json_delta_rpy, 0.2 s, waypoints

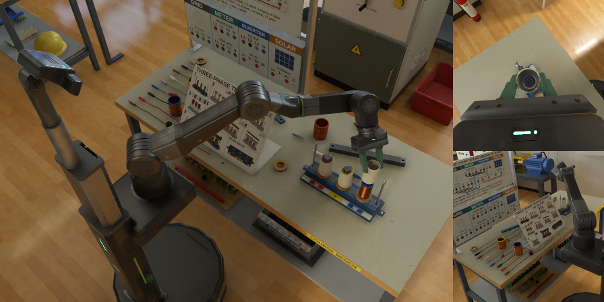R 536 -634 216, -27 -47 -84, -87 49 0, 46. Base. Camera -434 -912 1437, 45 45 -77, 66 -75 -5

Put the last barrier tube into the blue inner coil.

{"arm": {"position": {"x": 0.3, "y": -0.2, "z": -2.2}, "grip": 0.31}}
